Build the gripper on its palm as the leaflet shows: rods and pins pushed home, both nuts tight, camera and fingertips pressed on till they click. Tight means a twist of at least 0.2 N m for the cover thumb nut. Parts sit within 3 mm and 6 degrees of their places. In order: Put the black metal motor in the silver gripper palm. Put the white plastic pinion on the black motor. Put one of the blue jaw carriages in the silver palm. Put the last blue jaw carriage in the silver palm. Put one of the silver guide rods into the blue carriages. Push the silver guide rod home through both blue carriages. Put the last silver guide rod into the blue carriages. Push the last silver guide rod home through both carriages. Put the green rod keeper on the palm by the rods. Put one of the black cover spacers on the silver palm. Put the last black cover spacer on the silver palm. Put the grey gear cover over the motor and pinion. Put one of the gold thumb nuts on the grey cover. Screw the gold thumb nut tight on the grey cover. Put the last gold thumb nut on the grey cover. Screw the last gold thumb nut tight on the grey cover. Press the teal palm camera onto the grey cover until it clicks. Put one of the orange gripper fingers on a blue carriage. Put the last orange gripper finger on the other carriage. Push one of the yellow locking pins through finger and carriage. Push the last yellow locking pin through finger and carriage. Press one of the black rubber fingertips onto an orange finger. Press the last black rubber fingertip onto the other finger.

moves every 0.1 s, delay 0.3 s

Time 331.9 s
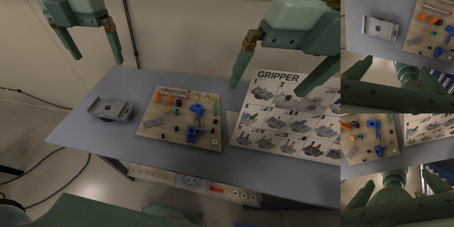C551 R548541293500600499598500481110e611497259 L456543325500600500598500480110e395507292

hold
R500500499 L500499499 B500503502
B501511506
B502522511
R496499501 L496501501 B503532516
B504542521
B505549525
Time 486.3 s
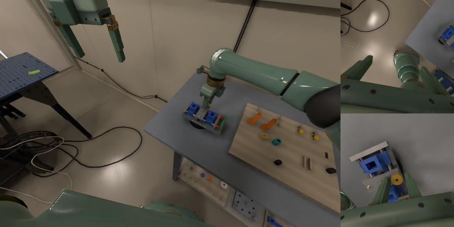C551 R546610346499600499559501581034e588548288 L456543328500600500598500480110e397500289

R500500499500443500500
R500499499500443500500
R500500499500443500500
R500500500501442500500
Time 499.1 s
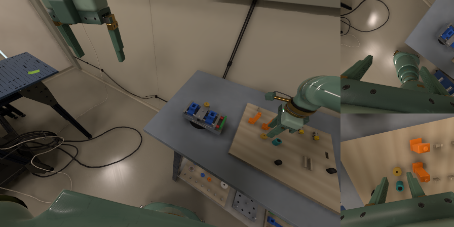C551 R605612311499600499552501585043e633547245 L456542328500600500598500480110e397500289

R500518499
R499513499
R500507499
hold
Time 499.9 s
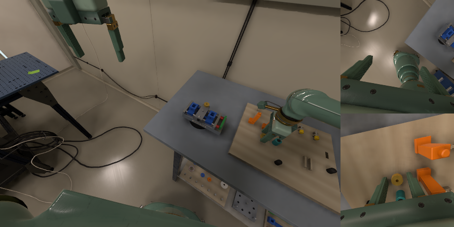C551 R605624311500600499552501585043e632552246 L456542328500600500598500480110e397500289

hold
hold
R500494499
R500488499
R500484499
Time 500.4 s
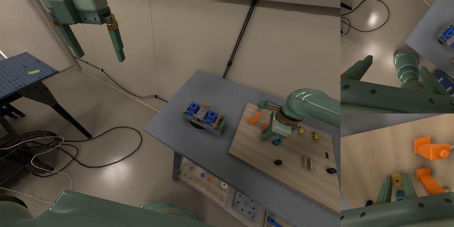C551 R605623311500600499552501585024e632552246 L456542328500600500598500480110e397500289

R499485499
R499490500
R500496500
hold
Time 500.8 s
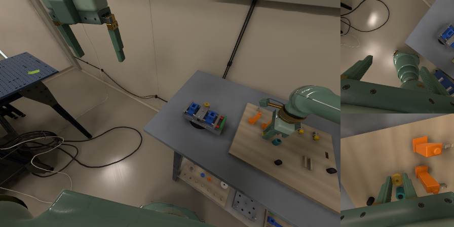C551 R605620311500600499552500585024e632550246 L456542328500600500598500480110e397500289

hold
hold
R497493500500494500500
R493487501500485500500
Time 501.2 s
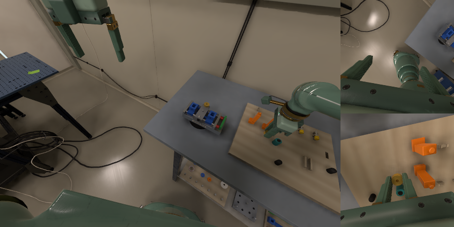C551 R605617311500600499552501585024e633549246 L456542328500600500598500480110e397500289

R484484504500473500500
R474484506500464500500
R468485508500459500500
R465487509500457500500e489498520
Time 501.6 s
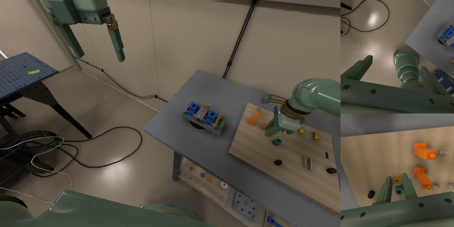C551 R603614312500600499539501592024e632548246 L456542328500600500598500480110e397500289

R464489509500456500500e487499522
R463490509500456500500e485501523
R462491509500457500500
R462491510501457500500
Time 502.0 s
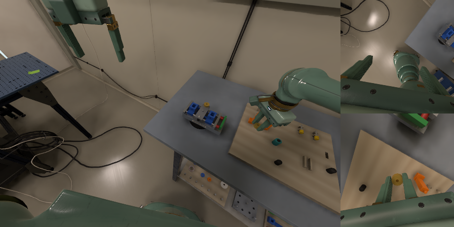C551 R589608316500600500478500598024e629548253 L456543328500600500598500480110e397500289

R462492509501457501500
R462492509500457501500
R462492509500457500500
R462492509500456499500
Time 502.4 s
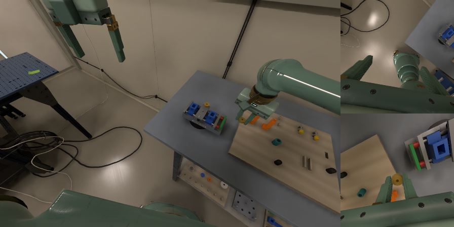C551 R573604320500600500424500565024e622549263 L456543328500600500598500480110e397500289

R462492509500457500500
R462493509501456500500
R464495509501456500500
R465497509500457500500
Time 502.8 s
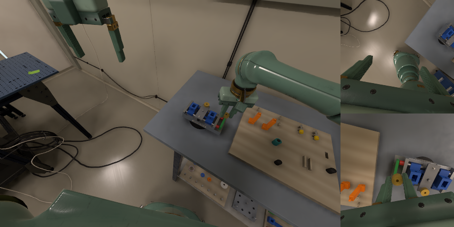C551 R557601324500600500400500506024e612551273 L456543328500600500598500480110e397500289

R468500508500458501500
R472503507501460501500
R482508504501471500500
R490511502500482500500
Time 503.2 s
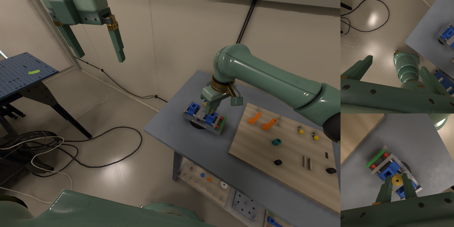C551 R544599327500600500413499451024e599554282 L456543328500600500598500480110e397500289

R497512500500491500500
R500510500
R500506499
R500502499
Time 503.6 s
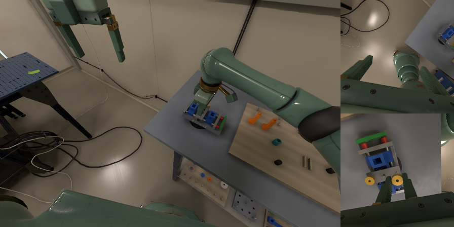C551 R535603330499600499444499417024e591559284 L456543328500600500598500480110e397500289

hold
hold
hold
R500503500
R500506500
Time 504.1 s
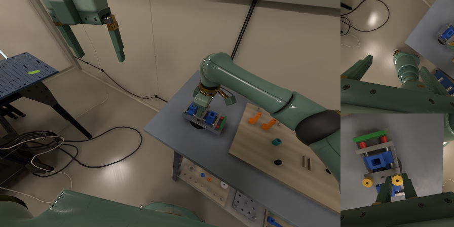C551 R535606330499600500444499417024e591561284 L456543328500600500598500480110e397500289

R500507500
R500506499
R500504499
R500502499
hold
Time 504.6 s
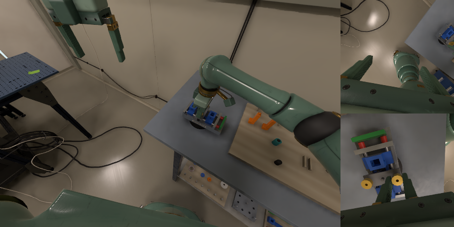C551 R535608330499600500444499417024e590563283 L456543328500600500598500480110e397500289

hold
R500500500500523500500
R500499500500547500500
R499499500501557500500
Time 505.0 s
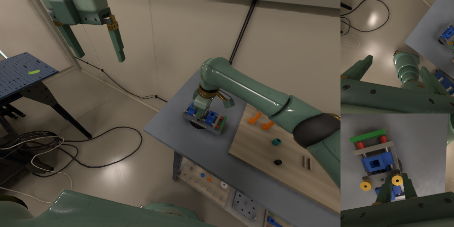C551 R535609330499600500444499417024e590563283 L456543328500600500598500480110e397500289

R499499500501558500500
R500499500500557500500e502491502
R500499500500557500500
R500499500501557500500
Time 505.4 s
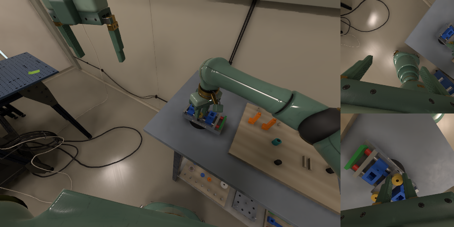C551 R535609330499600500405499468024e591560284 L456543328500600500598500480110e397500289

R500499500501557500500
R500499500500558500500
R500499500500558500500
R500499500500557500500
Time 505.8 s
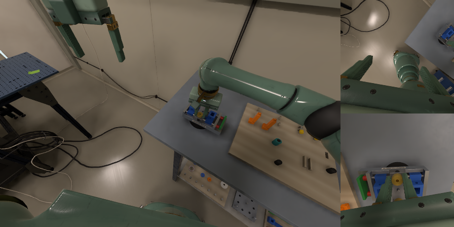C551 R535609330500600500413500549024e592555285 L456542328500600500598500480110e397500289

R500499500500557500500
R500499500500557500500
R500499500500557500500
R500499500500557500500
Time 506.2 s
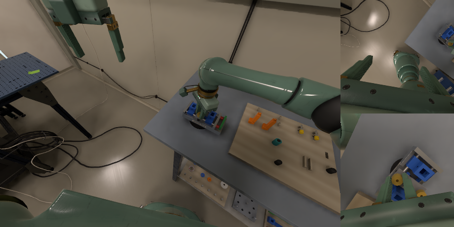C551 R535609330500600500479501598024e592549286 L456542328500600500598500480110e397500289

R501499500500557500500
R501499500500557500500
R500499500500557500500
R500499500501558500500
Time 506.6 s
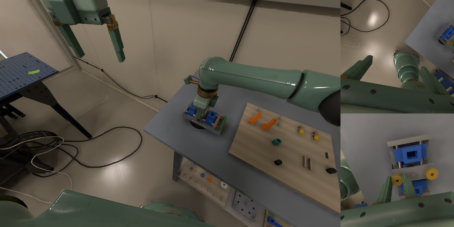C551 R535609330500600499551501586024e592544287 L456542328500600500598500480110e397500289

R500499500501557500500
R500499499500556500500
R500499499500557500500
R500499499500558500500
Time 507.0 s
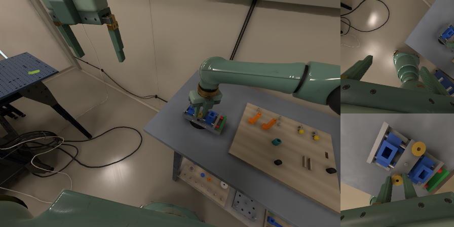C551 R535609330500600499598500519024e591538287 L456542328500600500598500480110e397500289

R500499499500557500500
R500499499500557500500
R499499499500554500500
R499499499500533500500
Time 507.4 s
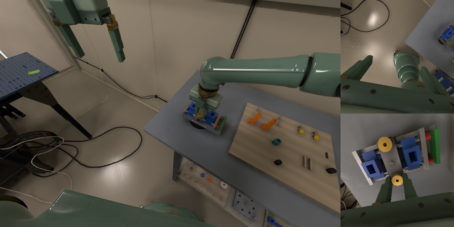C551 R535609330499600499573500431024e590532288 L456542328500600500598500480110e397500289

R499499500500512500500
hold
hold
R499499500500500500515
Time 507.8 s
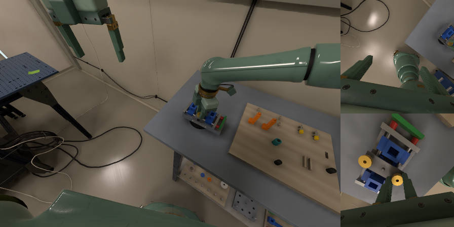C551 R535609330499600499521499402024e588527288 L456542328500600500598500480110e397500289

R499499500500500501510
hold
R501499499500499500500
R501499499500495499500
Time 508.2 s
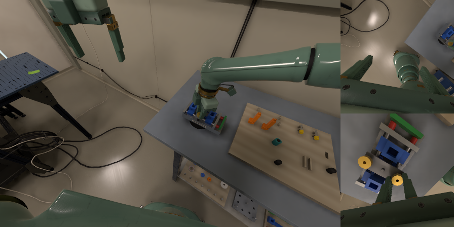C551 R535609330499600499518499402038e588526288 L456542328500600500598500480110e397500289

R500500499501476499500
R500501499501455500500
R501500499500444500500
R500500500500441499500
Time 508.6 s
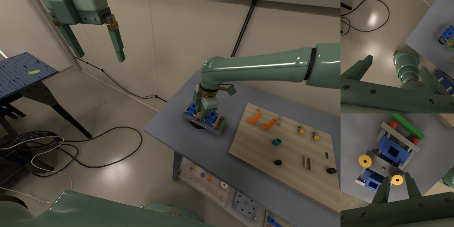C551 R535609330499600499525499403034e588526288 L456542328500600500598500480110e397500289

R500500500500441499500
R500500500500442500500
R500499500500442500500
R500500500500442500500
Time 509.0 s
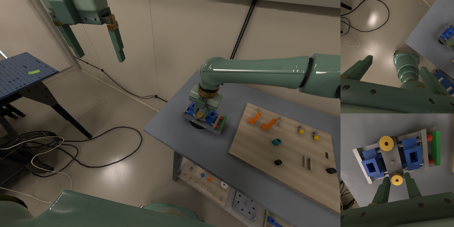C551 R535609330500600499588500452034e590533287 L456542328500600500598500480110e397500289

R500500500500442500500
R500500499500442500500
R500499499500442500500
R499500500500441500500
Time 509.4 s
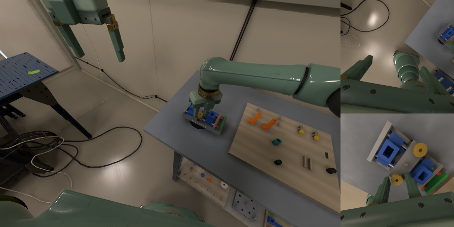C551 R535609330499600499594501535034e592539287 L456542328500600500598500480110e397500289

R499500500500442500500
R499500499501443500500
R500499499501442500500
R500499499500442499500
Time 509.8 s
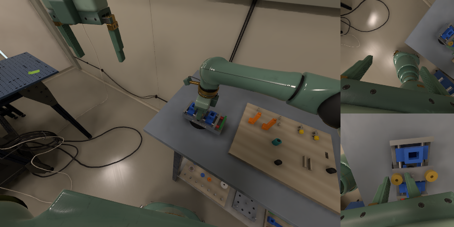C551 R535609330499600499534501594034e592545286 L456542328500600500598500480110e397500289

R499500499500442499500
R499500499500442500500
R500500499500442500500
R501499500500442500500
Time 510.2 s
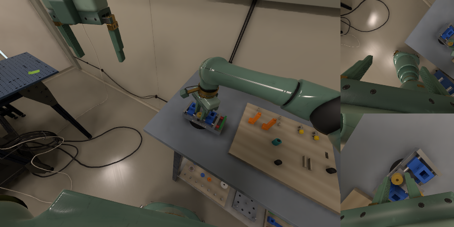C551 R535609330500600499460501592034e592551286 L456542328500600500598500480110e397500289

R500500499500442500500
R500500499500446500466
R500500499501466500500
R500499500500487500500
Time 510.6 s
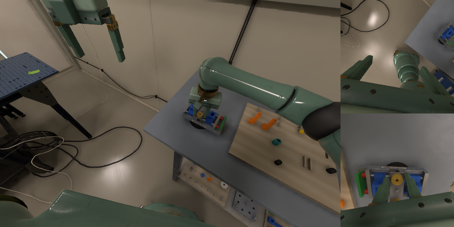C551 R535609330500600499402500520034e592556285 L456542328500600500598500480110e397500289

R500499500500498500500
R500500500500504500500
R500500500500524500500
R499500500501545500500
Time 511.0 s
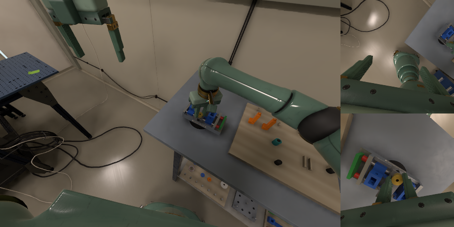C551 R535609330500600499402500479024e591559284 L456542328500600500598500480110e397500289

R499500500501556500500
R500500500500558500500
R500500500500558501500
R500500500500558500500
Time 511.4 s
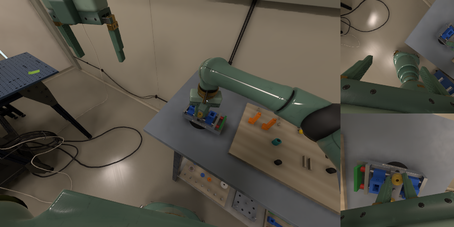C551 R535609330500600500403500522024e591557285 L456542328500600500598500480110e397500289

R500500500500558500500
R500500500501559500500
R500500500500558500500
R500500500500558500500
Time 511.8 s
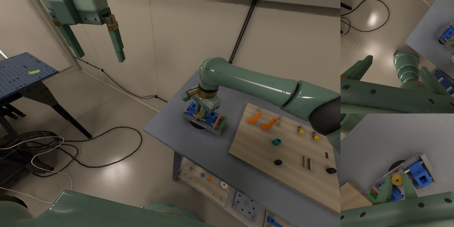C551 R535609330500600499453501588024e592551286 L456542328500600500598500480110e397500289

R500500500500558500500
R501500500500558500500
R501500500500558500500
R501500500500558500500
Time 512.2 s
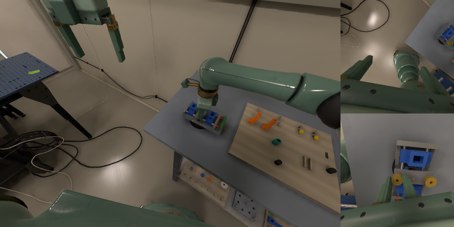C551 R535609330500600499537501593024e592546286 L456542328500600500598500480110e397500289

R501500500500558500500
R501500499500559500500
R501500499500558500500
R500500499500557500500
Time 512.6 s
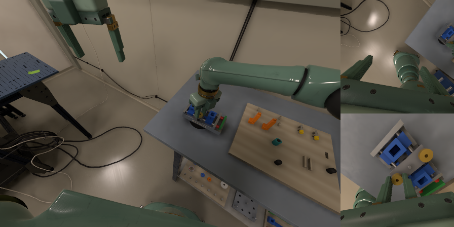C551 R535609330500600499594501534024e592540287 L456542328500600500598500480110e397500289

R500500499500558500500
R500500499500558500500
R500500499500558500500
R500500499500554500500
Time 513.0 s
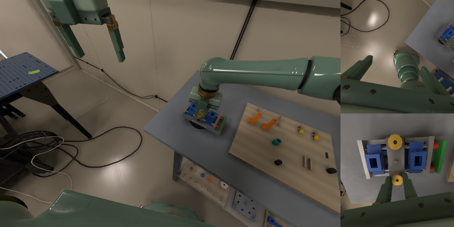C551 R535609330499600499587500451024e591534287 L456542328500600500598500480110e397500289

R500499499500534500500
R500499499500513500500
hold
hold
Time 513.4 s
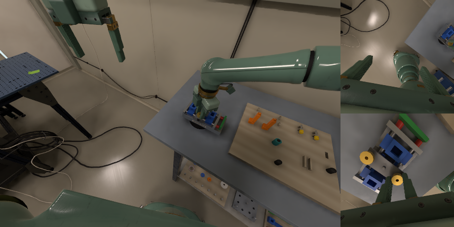C551 R535609330499600499526500403024e589528288 L456542328500600500598500480110e397500289

R500499499500499500515
R500499499500499500510
hold
hold
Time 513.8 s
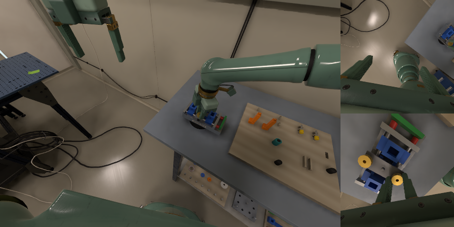C551 R535609330499600499521500402024e588527288 L456542328500600500598500480110e397500289

R500500500500496500500
R500500500500477500500
R500500500500456500500
R500500500500445500500
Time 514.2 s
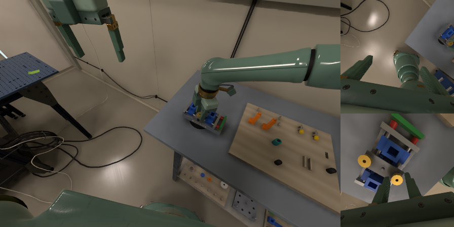C551 R535609330499600499522499402034e588527288 L456542328500600500598500480110e397500289

R500500499500443500500
R501499499500443500500
R500499500500443500500
R500500500500442499500
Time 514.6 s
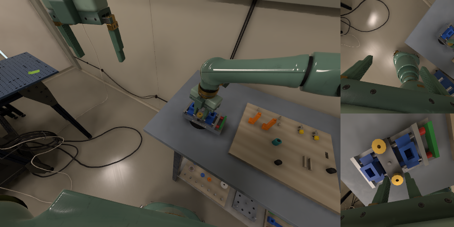C551 R535609330499600499576500435034e590532287 L456542328500600500598500480110e397500289

R500500500500443500500
R500500500500443500500
R500500500501443500500
R499500499501443500500
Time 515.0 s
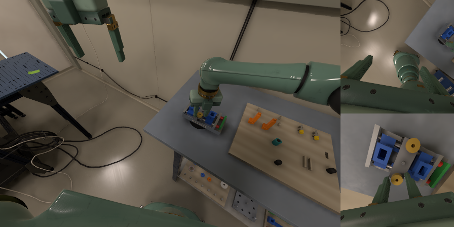C551 R535609330500600499600500504034e591538287 L456542328500600500598500480110e397500289

R499500499500442500500
R499500499500443500500
R500499500500443500500
R500499500500443499500
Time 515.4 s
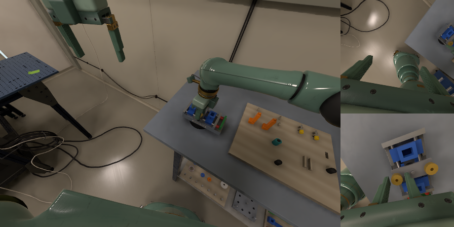C551 R535609330500600499555501584034e593544286 L456542328500600500598500480110e397500289

R500500499500442499500
R499500499500443500500
R500500499500443500500
R500500500501442500500
